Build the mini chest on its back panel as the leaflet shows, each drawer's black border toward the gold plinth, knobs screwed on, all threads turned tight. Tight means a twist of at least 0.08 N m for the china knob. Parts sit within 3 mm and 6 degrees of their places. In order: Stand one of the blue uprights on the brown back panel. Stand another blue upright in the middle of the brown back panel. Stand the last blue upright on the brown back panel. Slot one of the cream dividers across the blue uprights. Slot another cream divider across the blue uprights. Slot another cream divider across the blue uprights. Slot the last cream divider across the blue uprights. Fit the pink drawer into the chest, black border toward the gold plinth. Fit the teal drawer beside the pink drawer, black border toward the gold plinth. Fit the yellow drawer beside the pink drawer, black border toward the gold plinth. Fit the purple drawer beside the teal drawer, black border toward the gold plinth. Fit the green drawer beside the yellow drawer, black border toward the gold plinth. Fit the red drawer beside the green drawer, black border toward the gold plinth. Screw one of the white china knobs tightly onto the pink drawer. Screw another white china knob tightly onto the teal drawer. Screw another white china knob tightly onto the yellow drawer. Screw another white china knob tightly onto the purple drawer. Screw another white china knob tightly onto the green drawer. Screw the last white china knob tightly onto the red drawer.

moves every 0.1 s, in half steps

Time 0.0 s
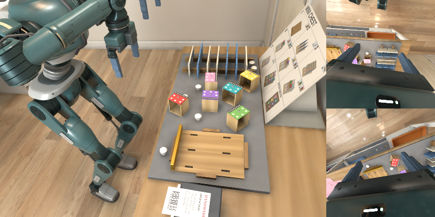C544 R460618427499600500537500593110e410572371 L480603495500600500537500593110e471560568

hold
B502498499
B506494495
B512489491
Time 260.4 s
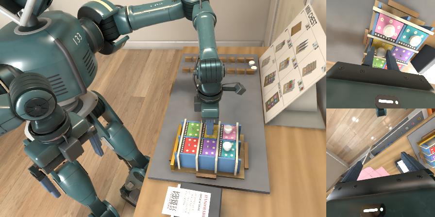C544 R442618327499600500560500580110e376576293 L521656386500600500499500400031e519586459

L500500500500382500500
L500500500500382500500e500492498
L500500500500390500485
L500500500500432500500
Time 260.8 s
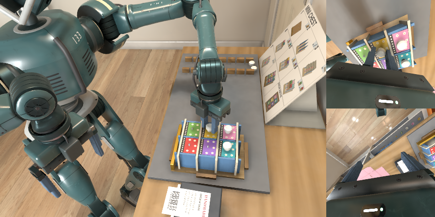C544 R442618327499600500560500580110e376576293 L521656386500600500572500431025e519584458

L500500500500476500500
hold
hold
hold
L500500500500550500490
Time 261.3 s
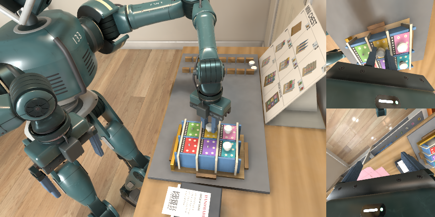C544 R442618327499600500560500580110e376576293 L521656386500600501575500434024e519584458

L500500500500598500500
L500500500500616500500e500500500
L500500500500618500500
L500500500500618500500
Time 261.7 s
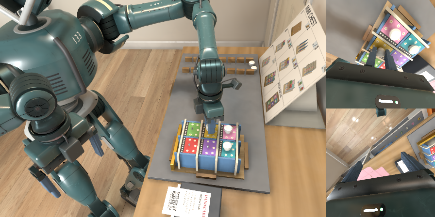C544 R442618327499600500560500580110e376576293 L521656386500600500504500400023e519585458

L500500500500618500500
L500500500500618500500
L500500500500618500500e500500500
L500500500500618500500
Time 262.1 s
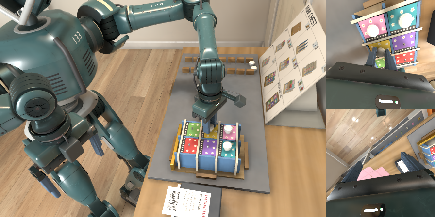C544 R442618327499600500560500580110e376576293 L521656386500600500425500433023e519586459

L500500500500618498500
L500500500500618500500
L500500500500618500500e500500500
L500502500500618500500
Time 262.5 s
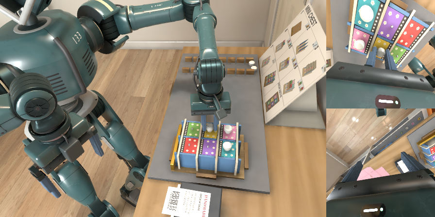C544 R442618327499600500560500580110e376576293 L521656386500600501401500516023e520587459

L500500500500618500500
L500502500500618500500
L500502500500618500500
L500500500500618500500e500498498
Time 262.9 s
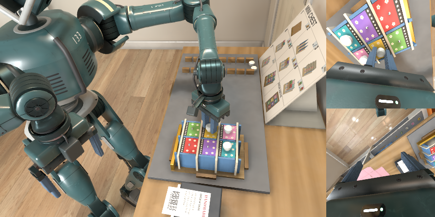C544 R442618327499600500560500580110e376576293 L521656386500600501441500581023e520589459

L500502500500618500500
L500502500500618500500
L500502500500618500500
L500502500500618500500e500500500
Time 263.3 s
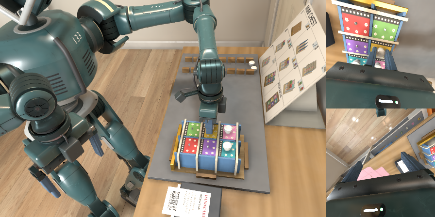C544 R442618327499600500560500580110e376576293 L521656386500600501536499593023e520589459

L500502500500618500500
L498502500500618498500
L500502500500610500510
L500502500500570500508
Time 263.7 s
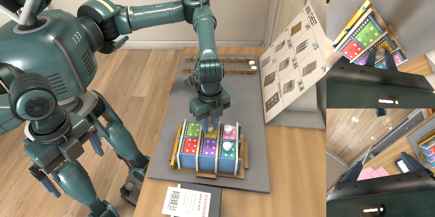C544 R442618327499600500560500580110e376576293 L521657386500600501594500533029e520589459

hold
L500498500
L500498500500492500500
L500498500500450500500
